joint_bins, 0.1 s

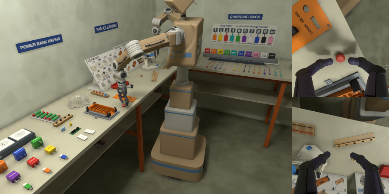R joints 114 43 -115 128 -73 8 83, 310 -279 1047, 0 0 -100, 1 100 0, 52, tips 0 -35 146, 0 34 147. L joints 86 55 -123 88 -53 -2 86, 354 436 870, 0 0 -100, -79 61 0, 35, tips 0 26 130, 0 -25 130. Torso joints 615. Base. Camera -252 1601 1587, 31 -84 -46, -94 -33 -4

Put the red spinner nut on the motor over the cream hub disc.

128 128 128 128 128 128 128 105 128 128 128 128 128 128 124 126 128 124 131 128 127 71 128 128 128 128 128 128 128 128 128 128
